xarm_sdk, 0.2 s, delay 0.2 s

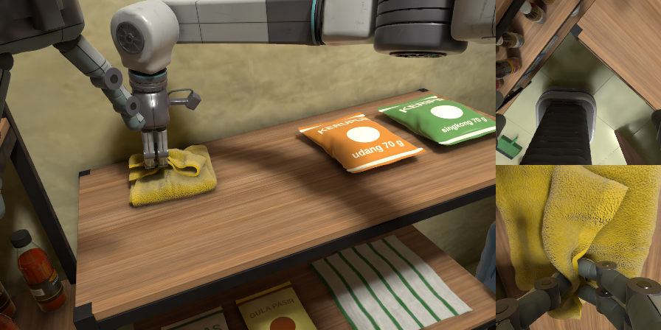R 757 -330 910, 20 -1 -98, -74 65 -16, 2, tips 0 -14 147, 12 6 147, -12 5 147. L 558 -73 1102, 0 0 -100, 0 -100 0, 126, tips 0 75 145, 12 -74 147, -12 -74 147. Camera 270 80 1244, 48 -71 -51, -85 -52 -9
right.set_servo_cartesian([757.0, -330.2, 909.7, -170.8, 7.4, -130.2])
right.set_gripper_position(15)
right.move_thumb(0.0, -14.0, 146.6)
right.move_index(11.5, 5.8, 147.3)
right.move_middle(-11.5, 5.0, 147.2)
left.set_servo_cartesian([557.9, -73.3, 1102.4, -179.9, 0.1, 0.0])
left.set_gripper_position(850)
left.move_thumb(0.0, 75.1, 145.4)
left.move_index(11.5, -74.1, 146.5)
left.move_middle(-11.5, -74.1, 146.5)

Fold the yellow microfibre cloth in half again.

right.set_servo_cartesian([764.6, -336.7, 895.3, -170.5, 7.4, -130.1])
right.set_gripper_position(0)
right.move_thumb(0.0, 12.4, 133.3)
right.move_index(11.5, -13.3, 137.0)
right.move_middle(-11.5, -13.5, 137.6)
left.set_servo_cartesian([557.7, -73.2, 1102.5, -179.9, 0.1, 0.0])
